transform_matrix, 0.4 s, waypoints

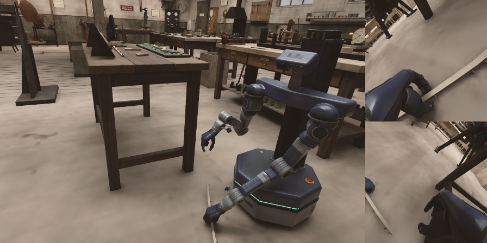R 359 -273 339, 0 0 -100, 99 -17 0, 17, tips 15 25 124, 15 69 125, 6 44 74, -10 40 66, -22 39 59. L 478 -20 17, 0 0 -100, -86 51 0, 23, tips 15 -27 124, 24 -65 125, 6 -65 125, -10 -40 66, -21 -39 59. Base. Camera 1142 681 1067, -48 -78 -40, -86 50 5
right matrix: 0.171 0.985 -0.001 0.359 0.985 -0.171 0.002 -0.273 0.002 -0.001 -1.000 0.339; gripper: 0.017; thumb: 0.015 0.025 0.124; index: 0.015 0.069 0.125; middle: 0.006 0.044 0.074; ring: -0.010 0.040 0.066; little: -0.022 0.039 0.059
left matrix: -0.507 -0.862 0.000 0.478 -0.862 0.507 -0.003 -0.020 0.002 -0.002 -1.000 0.017; gripper: 0.023; thumb: 0.015 -0.027 0.124; index: 0.024 -0.065 0.125; middle: 0.006 -0.065 0.125; ring: -0.010 -0.040 0.066; little: -0.021 -0.039 0.059
base: 0.000 0.000 0.000

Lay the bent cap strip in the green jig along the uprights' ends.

right matrix: 0.184 0.983 0.002 0.358 0.983 -0.184 0.000 -0.273 0.000 0.002 -1.000 0.339; gripper: 0.016; middle: 0.006 0.043 0.075; little: -0.021 0.039 0.059
left matrix: -0.507 -0.862 0.001 0.478 -0.862 0.507 -0.003 -0.020 0.002 -0.002 -1.000 0.017; gripper: 0.012; thumb: 0.015 -0.031 0.124; index: 0.024 -0.057 0.125; middle: 0.006 -0.059 0.125; ring: -0.010 -0.041 0.066
base: 0.000 0.001 0.000
